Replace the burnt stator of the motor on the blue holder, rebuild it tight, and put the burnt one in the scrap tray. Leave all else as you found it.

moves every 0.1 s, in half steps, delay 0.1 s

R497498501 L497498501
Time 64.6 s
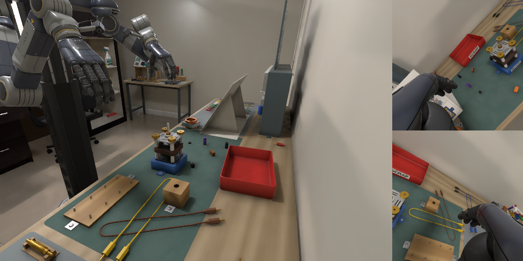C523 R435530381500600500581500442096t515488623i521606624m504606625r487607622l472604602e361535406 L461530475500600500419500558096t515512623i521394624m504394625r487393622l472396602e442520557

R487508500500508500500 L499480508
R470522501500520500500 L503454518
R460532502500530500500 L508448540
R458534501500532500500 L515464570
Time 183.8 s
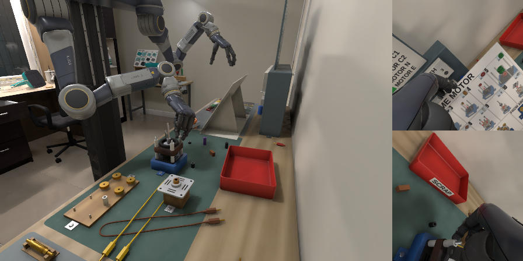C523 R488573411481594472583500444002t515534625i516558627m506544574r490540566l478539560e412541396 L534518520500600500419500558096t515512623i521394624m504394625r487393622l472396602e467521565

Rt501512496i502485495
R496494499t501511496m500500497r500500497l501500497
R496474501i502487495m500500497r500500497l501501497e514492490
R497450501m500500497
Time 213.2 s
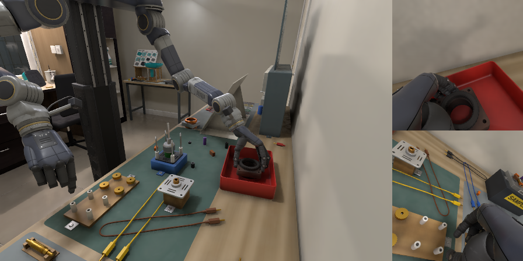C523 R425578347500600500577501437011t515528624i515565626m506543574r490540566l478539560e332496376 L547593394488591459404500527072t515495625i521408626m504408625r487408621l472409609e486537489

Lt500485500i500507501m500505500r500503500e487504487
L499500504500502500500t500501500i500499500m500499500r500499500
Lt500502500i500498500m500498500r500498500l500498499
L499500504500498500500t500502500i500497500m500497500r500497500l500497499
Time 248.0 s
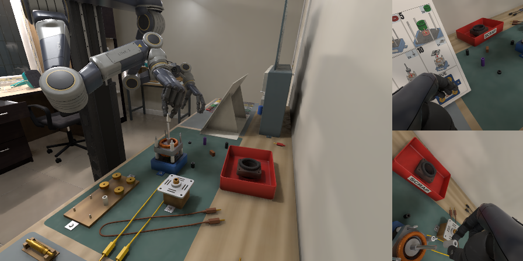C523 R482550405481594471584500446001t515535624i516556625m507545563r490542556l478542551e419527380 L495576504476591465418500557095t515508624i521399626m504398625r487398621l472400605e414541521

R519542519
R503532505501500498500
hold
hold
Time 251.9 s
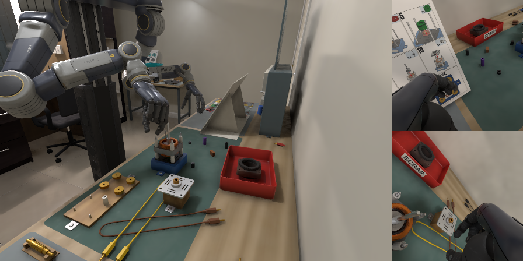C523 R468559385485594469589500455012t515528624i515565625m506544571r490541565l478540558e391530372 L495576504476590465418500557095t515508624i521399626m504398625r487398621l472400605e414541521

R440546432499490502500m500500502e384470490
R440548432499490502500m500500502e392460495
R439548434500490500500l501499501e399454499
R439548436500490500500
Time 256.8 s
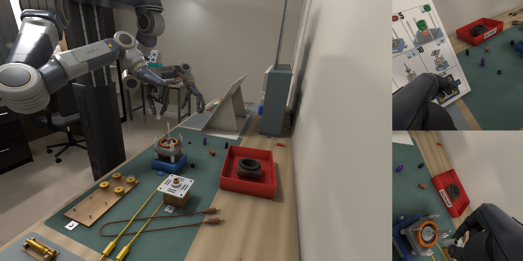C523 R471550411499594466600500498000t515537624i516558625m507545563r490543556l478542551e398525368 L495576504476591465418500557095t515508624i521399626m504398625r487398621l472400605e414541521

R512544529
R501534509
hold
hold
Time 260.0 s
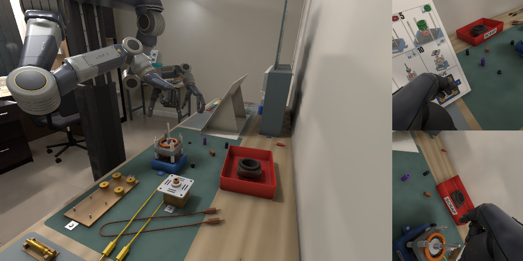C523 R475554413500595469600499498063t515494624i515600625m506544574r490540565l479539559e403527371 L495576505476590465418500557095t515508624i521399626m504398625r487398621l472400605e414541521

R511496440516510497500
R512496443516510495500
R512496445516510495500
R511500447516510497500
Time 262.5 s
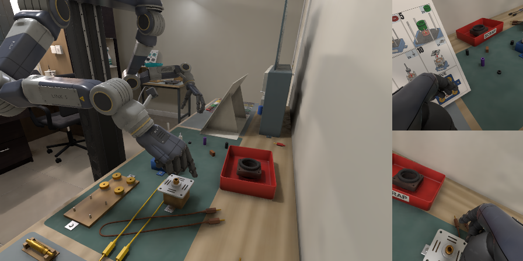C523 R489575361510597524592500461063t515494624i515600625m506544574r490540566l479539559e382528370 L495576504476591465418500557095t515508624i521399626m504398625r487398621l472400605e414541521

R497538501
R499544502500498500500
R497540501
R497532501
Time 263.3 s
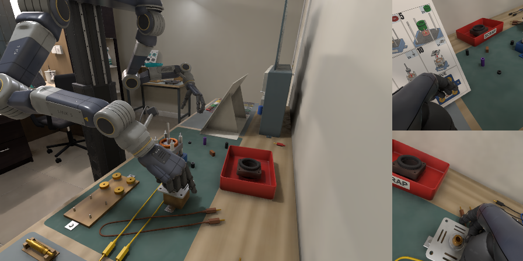C523 R489587361510597524592500462063t515494624i515600625m506544574r490540566l479539559e383531374 L495576504476591465418500557095t515508624i521399626m504398625r487398621l472400605e414541521

hold
Rt500505500i500498500
Ri500497500
Rt500505500i500497500
Rt500505500i500496500
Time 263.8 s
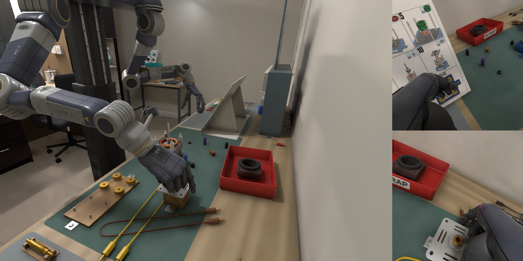C523 R489587361510597524592500462056t515499624i515596626m506544574r490540566l479539559e383532374 L495576504476591465418500557095t515508624i521399626m504398625r487398621l472400605e414541521

R497498501500502500500t500505500i500496500
R497498501500500500500t500505500i500497500
Rt500502500i500497500
R500500500t500504500
Rt501512500i501489501m500500497r500500498l500500499
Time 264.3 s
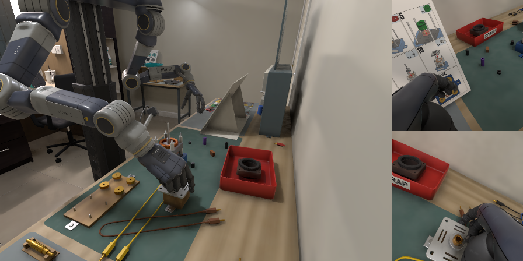C523 R488587361510597524592500462051t515503624i515593626m506544574r490540566l479539559e383532374 L495576504476591465418500557095t515508624i521399626m504398625r487398621l472400605e414541521

Rt501520500i501482501r500500497l500500497
Rt501521499i501480500m500500497
Rt500522499i501478500m500500497r500500497l501500497
R499494502500502500500m500500497r500500497
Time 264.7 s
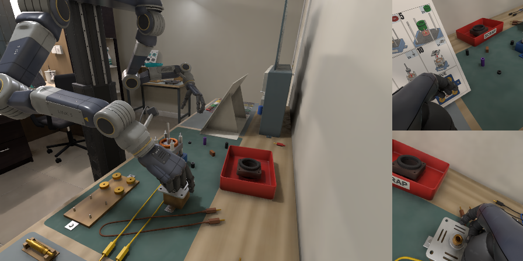C523 R489587361510597524592500462048t515504624i515592626m506544571r490540563l479539557e383532374 L495576504476591465418500557095t515508624i521399626m504398625r487398621l472400605e414541521

R499472502t501522499m500500497l501501498e495492490
R497444501500500500500m500500497r500500497l500500498e494484481
R496424507e492480480
R493416517m500500497r500501497l500500498e491480482
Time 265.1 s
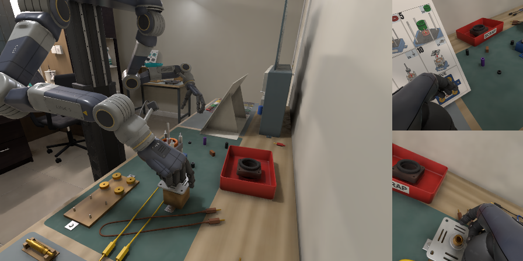C523 R489582361510597524592500461048t515505624i515592626m506544568r490540560l479540554e382530372 L495576504476591465418500557095t515508624i521399626m504398625r487398621l472400605e414541521

R488414530e490484486
R486418544m500500497e489488488
R482426557497500501500m500501498r499501499l500501499
R478436567
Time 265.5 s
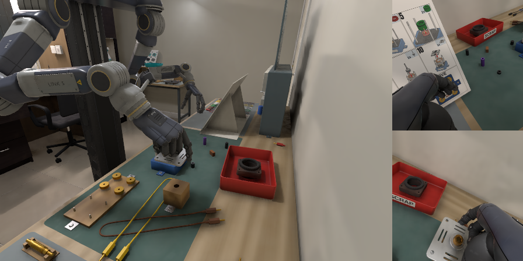C523 R487564366510597523592500461048t515505624i515592626m506544564r490541557l479540552e380527369 L495576504476591465418500557095t515508624i521399626m504398625r487398621l472400605e414541521

R473454576
R470474585499498502500r500501499l500501499
R471490589e493518521
R470498587497500501500e493520523
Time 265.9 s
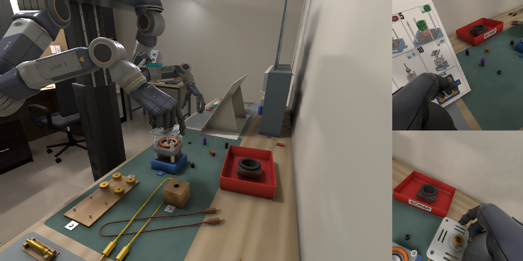C523 R481554382510597522592500461049t515505624i515592626m506545563r490542557l478541551e378529371 L495576504476591465418500557095t515508624i521399626m504398625r487398621l472400605e414541521

R473500576e497518522
R481500559
R490500532
hold
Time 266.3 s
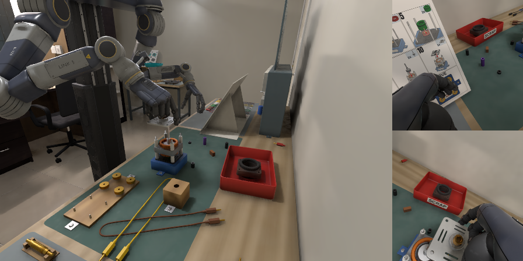C523 R476553398509597521592499461049t515505624i515592626m506545563r490542556l478542551e376533376 L495576505476591465418500557095t515508624i521399626m504398625r487398621l472400605e414541521

hold
hold
hold
hold
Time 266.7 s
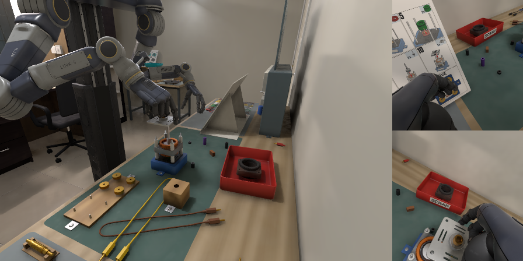C523 R475554399509597521592500461049t515505624i515592626m506545563r490542556l478542551e376533376 L495576504476591465418500557095t515508624i521399626m504398625r487398621l472400605e414541521

R497500503
hold
R497500501
hold
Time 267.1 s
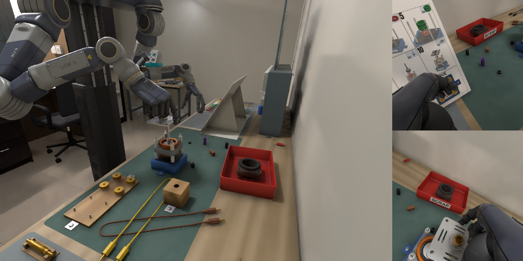C523 R475554399509597521592500461049t515505624i515592626m506545563r490542556l478542551e376533376 L495576504476591465418500557095t515508624i521399626m504398625r487398621l472400605e414541521

R497498501
hold
R502500513
R509504532
R513510538
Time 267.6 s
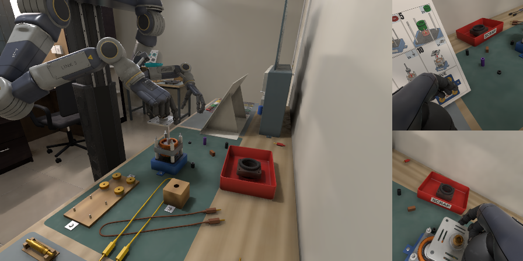C523 R476554401509597521592500461049t515505624i515592626m506545563r490542556l478542551e377533377 L495576504476591465418500557095t515508624i521399626m504398625r487398621l472400605e414541521

R509516530
R505518518
R500516506
R497522501
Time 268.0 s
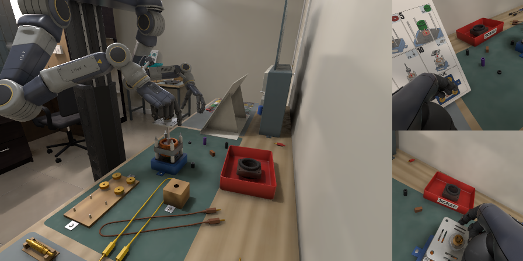C523 R478558407509597521592500461049t515505624i515592626m506545563r490542556l478542551e380536379 L495576504476591465418500557095t515508624i521399626m504398625r487398621l472400605e414541521

R498536499e485504508
R498542499e485504508
R497534501e487504508
R497526501t503522499r500501500e491502508
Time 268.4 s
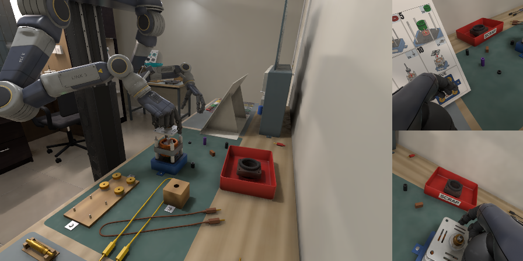C523 R478566406509597521592500461049t515505624i515592626m506545563r490542556l478542551e377537381 L495576504476591465418500557095t515508624i521399626m504398625r487398621l472400605e414541521

R497518501e494500504
R497516501
R497518501
R499516502
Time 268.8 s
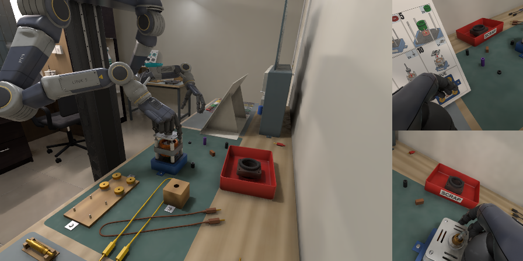C523 R478570406509597521592500461049t516505625i515592626m506545563r490543556l478542551e375537382 L495576504476591465418500557095t515508624i521399626m504398625r487398621l472400605e414541521

R497508501
hold
hold
R499500502t500516499i500484500
Rt500505500i500495500
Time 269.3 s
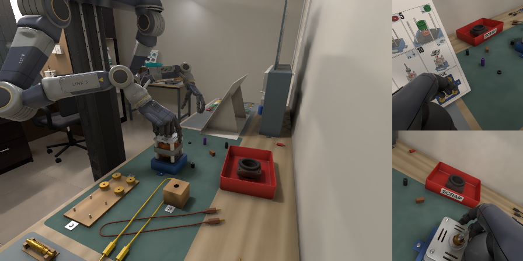C523 R478572406509597521592500461048t516505625i515592626m506545563r490543556l478542551e374537383 L495576504476591465418500557095t515508624i521399626m504398625r487398621l472400605e414541521

R497500501t500499500i500501500
R497494501500502500500t500498500i500502500
R497466501t500497500i500503500
R499436502t500496500i500503500
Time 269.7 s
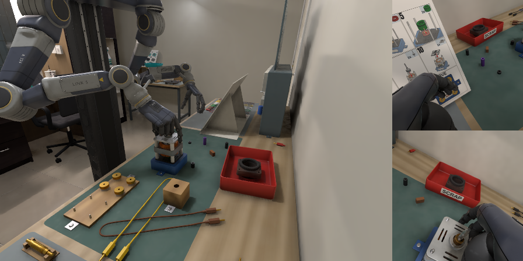C523 R477572407509597521592500461052t516503624i515595625m506545563r490543556l478542551e375538383 L495576504476591465418500557095t515508624i521399626m504398625r487398621l472400605e414541521

R500426500t500494500i500503500m500499505r500498503l500498504
R497434501t500495500i501501500m500498507r500499503l500499503
R497460501m500499507r500498506l501498506
Rm500500506r500500504
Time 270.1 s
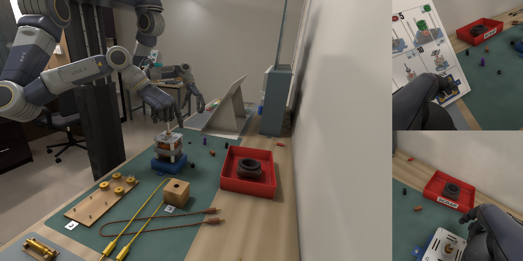C523 R478558406509597521592500460059t516497624i515598625m506543567r490542559l478540553e380536380 L495576504476591465418500557095t515508624i521399626m504398625r487398621l472400605e414541521

Rr500500504l500500503
Rr500500502l500500502
R497498501t499505500i499495500m500500502r500499503l500500502
R499492502t499512500i499487500m500500501
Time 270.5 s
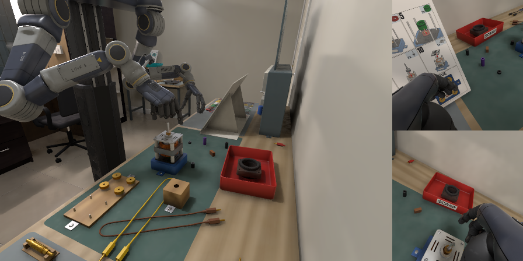C523 R478556406509597521592500460059t516496624i515597625m506543573r490541564l478539558e380536379 L495576504476591465418500557095t515508624i521399626m504398625r487398621l472400605e414541521

R494486498498498499500t500512500i500488500
R471488480496488501500t500511500i500489500e466480481
R444492459494476500500t500511500i500488500e426466474
R429498446492470499500t500511500i500488500e404458479
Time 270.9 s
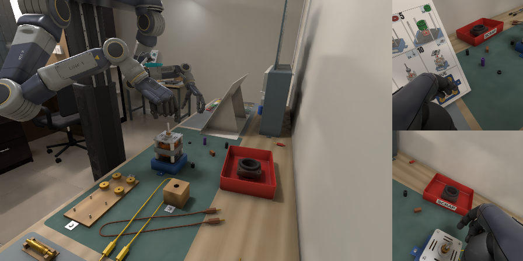C523 R475554405508598520593500464040t515509624i515584625m506543574r490540566l478539559e378534377 L495576505476590465418500557095t515508624i521399626m504398625r487398621l472400605e414541521

R427506445492470499500t500509500i500495500e401452487
R429520448494472500500t500503500i500498500
R434532451493474502500t500502499i500493499m500500499
R446538459491472501500t500501500i500497500m500501500
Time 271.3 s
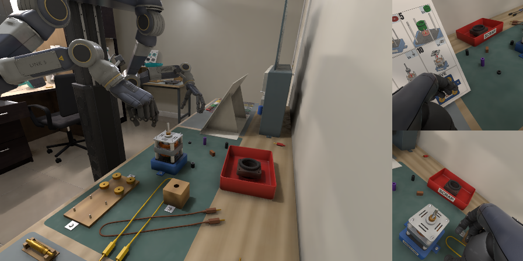C523 R460556392505599515599497485024t515520625i515574625m506543574r490540566l478539559e357524375 L494576504476591465418500557095t515508624i521399626m504398625r487398621l472400605e414541521

R456542467492470499500t501505499i501495499
R454552466491468501500t501513498i502490498m500500498r500500498l501500498
R449560463489466501500t500502500i500498500m499500500r500500501l501500500
R446562459490466499500t499497501i499504501m500500501r500500501
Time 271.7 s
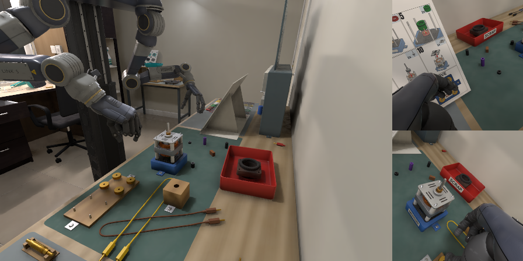C523 R449566384501600510600498507015t516525623i516566624m507544573r490540565l479539559e345515375 L495576504476591465418500557095t515508624i521399626m504398625r487398621l472400605e414541521

R446562459490468499500
R454554466489468501500l500500501
R462548473491468501500
R471556480494480500500
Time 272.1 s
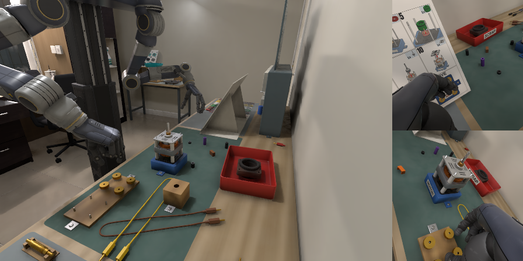C523 R437580374500600502594499534019t515523624i515570625m507544574r490540566l479539560e341511376 L494576504476591465418500557095t515508624i521399626m504398625r487398621l472400605e414541521

R480566485
R487560494
R496544499
R499524502
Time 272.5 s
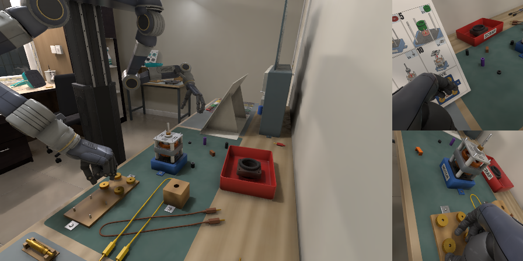C523 R433592371500600500592500540019t515523624i515570625m507544574r490540566l479539560e341516379 L495576504476591465418500557095t515508624i521399626m504398625r487398621l472400605e414541521

hold
hold
hold
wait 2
R502498501
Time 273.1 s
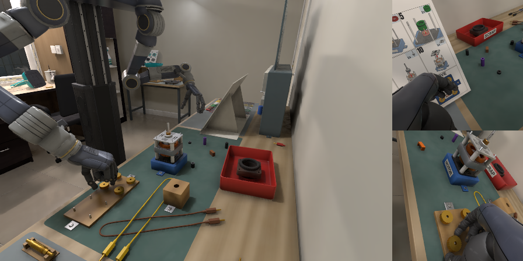C523 R433595371500600500592500540019t515523624i515570625m507544574r490540566l479539560e342517379 L495576504476591465418500557095t515508624i521399626m504398625r487398621l472400605e414541521

hold
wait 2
Rt500506500i500495500
R497498501
Rt500506500i500495500
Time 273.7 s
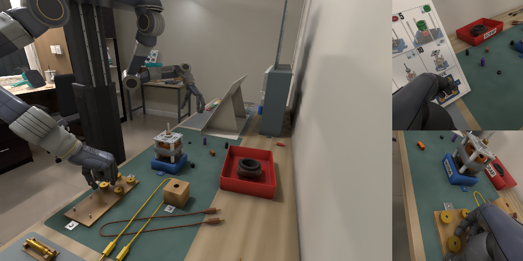C523 R434595371500600500592500540015t515525624i515568625m507544574r490540566l479539560e342517379 L495576504476591465418500557095t515508624i521399626m504398625r487398621l472400605e414541521

R499500502500498500500t500505500i500495500
R499500502t500504500i500495500
R499500502500502500500t500502499i500497499
R499500502500502500500t501507498i501493498m500500498r500500498l500500498
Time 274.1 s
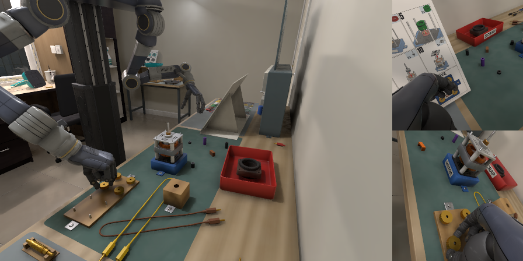C523 R434595371500600500592500540010t515529625i515565626m507544574r490540566l479539560e342517379 L495576504476591465418500557095t515508624i521399626m504398625r487398621l472400605e414541521

R499500502500498500500t501513496i502488496m500500497r500500497
R499498502500498500500t501514496i502486496m500500497l501500497
R499494502500502500500t501514496i502486496m500500497r500500497
R499466502m500500497r500500497l501501497
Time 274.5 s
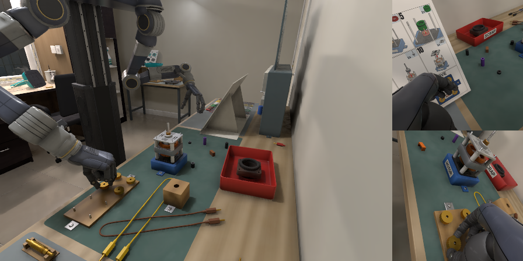C523 R434595371500600500592500540009t515530624i515563625m507544572r490540564l479539558e342517379 L495576504476591465418500557095t515508624i521399626m504398625r487398621l472400605e414541521

R501438503500498500500m500500497r500500497e487466483
R512424508500494500500m500500497r500500497l500500498
R529424516500488500500m500500497r500500497l500500498
R546436526500478500500
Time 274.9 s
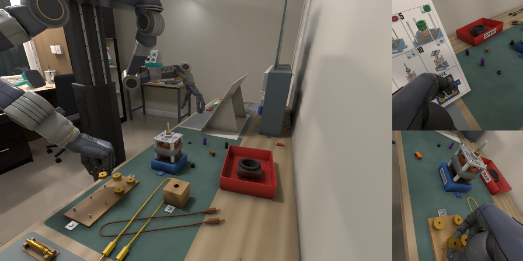C523 R435584371500600500591500541009t515530624i515563625m507544568r490540560l479540554e341512376 L494576504476591465418500557095t515508624i521399626m504398625r487398621l472400605e414541521

R559450532500468500500m500500497r500501498l500501498
R568454537500464500500
R572452538500462500500m500500497r499501498e587482440
R570452537500462500500
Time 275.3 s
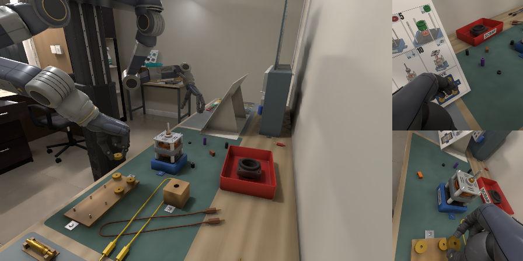C523 R447572378500600500580500560009t515530624i515563625m507544565r491541558l479541552e352509365 L495576504476591465418500557095t515508624i521399626m504398625r487398621l472400605e414541521

R566454536500464500500t502514496m500501499r499501499l500501499
R566462536500464500500
R567470539501466498500
R577482542501466498500e611488483
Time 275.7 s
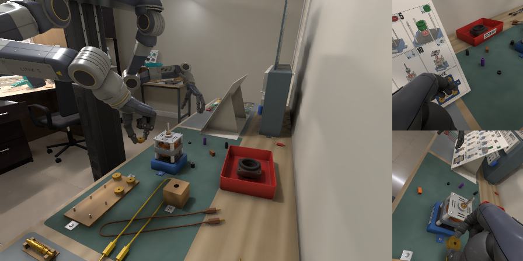C523 R462563385500600500560500580009t515530624i515563625m507545563r490542556l478542551e373505356 L495576504476591465418500557095t515508624i521399626m504398625r487398621l472400605e414541521

R583490544500466500500e620488493
R571496540500472500500e604492502
R553498530501478498500
R528498517501488498500
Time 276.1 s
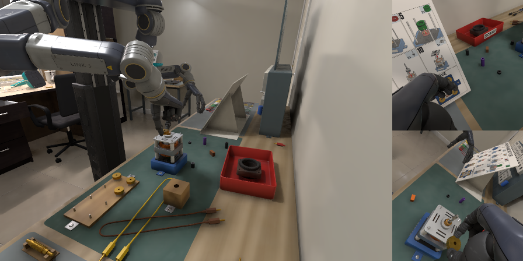C523 R478560394499600500539500592009t515530624i515563625m507545563r490542556l478542551e397503354 L495576504476591465418500557095t515508624i521399626m504398625r487398621l472400605e414541521

hold
hold
hold
hold
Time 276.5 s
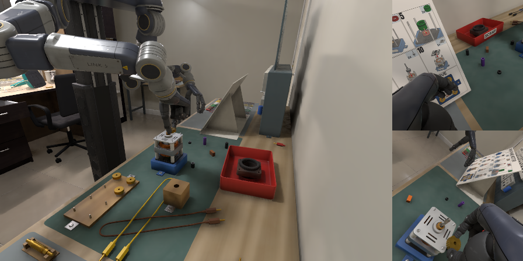C523 R482560396500600500534500594009t515530624i515563625m507545563r490542556l478542551e402503355 L495576504476591465418500557095t515508624i521399626m504398625r487398621l472400605e414541521

hold
R500514500
R498530499
R497528501
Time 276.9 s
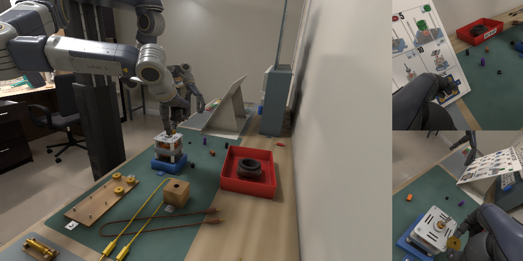C523 R482563396500600501534499594009t515530624i515563625m507545563r490542556l478542551e402505356 L495576504476591465418500557095t515508624i521399626m504398625r487398621l472400605e414541521

R497518501
R498514499
R498512499498504499500
R499506502498530499500e476502496
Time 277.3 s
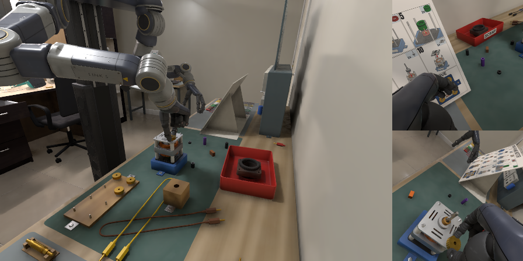C523 R482567396500600500535500594009t515530624i515563625m507545563r490542556l478542551e402506357 L495576504476591465418500557095t515508624i521399626m504398625r487398621l472400605e414541521

R497500501500558500500
R498500499500572500500e446498491
R498500499500574500500
R498500499500574500500
